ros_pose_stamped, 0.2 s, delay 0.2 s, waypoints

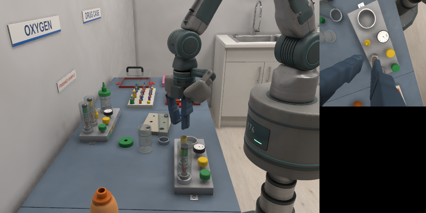R 477 73 174, -2 1 -100, -56 83 2, 21. Base. Camera 722 763 549, -22 -89 -40, -97 24 -2
pose: {position: {x: 0.4770, y: 0.0730, z: 0.1739}, orientation: {x: 0.293, y: -0.956, z: -0.009, w: 0.006}}
gripper: {position: 0.0209}
base: {forward: 0.0000, left: 0.0000, turn_left: 0.000}

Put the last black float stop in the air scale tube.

pose: {position: {x: 0.4620, y: -0.0299, z: 0.1734}, orientation: {x: 0.319, y: -0.947, z: -0.022, w: 0.011}}
gripper: {position: 0.0291}
base: {forward: 0.0005, left: -0.0007, turn_left: 0.000}
